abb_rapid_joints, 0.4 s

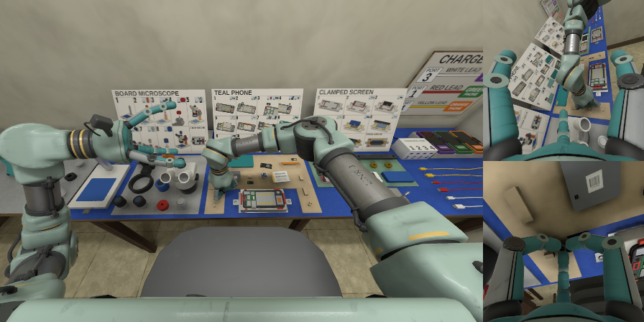R joints 83 -1 -109 83 -119 83 21, 453 79 3, 0 0 -100, -75 -66 0, 12, tips 0 -13 131, 12 6 131, -14 8 132. L joints 26 41 10 134 -106 91 -128, 405 169 331, 36 -90 -26, -92 -38 3, 142, tips 0 82 147, 71 -41 147, -71 -41 147. Torso joints 331. Base. Head 0 49. Camera 104 3 599, 66 0 -75, 0 -100 0
T_ROB_R: MoveAbsJ [83.2,-1.1,-109.4,82.9,-118.7,82.8,20.7], vmax, fine, tool0;
T_ROB_R: g_MoveTo 12.0;
T_ROB_R: Set_thumb [0.0,-12.8,131.3];
T_ROB_R: Set_index [12.4,5.5,131.4];
T_ROB_R: Set_middle [-13.6,7.8,132.3];
T_ROB_L: MoveAbsJ [26.0,41.1,10.2,133.5,-106.0,91.0,-128.5], vmax, fine, tool0;
T_ROB_L: g_MoveTo 142.1;
T_ROB_L: Set_thumb [0.0,82.0,146.6];
T_ROB_L: Set_index [71.1,-41.0,146.5];
T_ROB_L: Set_middle [-71.1,-41.1,146.5];
Set_torso [330.9];
Set_base [0.0,0.0,0.0];
Set_head [-0.1,48.7];

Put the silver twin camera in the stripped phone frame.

T_ROB_R: MoveAbsJ [83.9,15.9,-109.1,112.8,-145.5,71.4,40.9], vmax, fine, tool0;
T_ROB_R: g_MoveTo 0.0;
T_ROB_R: Set_thumb [0.0,-10.6,130.6];
T_ROB_R: Set_index [7.9,4.5,129.2];
T_ROB_R: Set_middle [-8.0,4.9,129.3];
T_ROB_L: MoveAbsJ [26.1,41.1,10.1,133.6,-106.1,91.0,-128.4], vmax, fine, tool0;
Set_base [-0.1,0.1,0.0];
Set_head [-0.2,48.6];
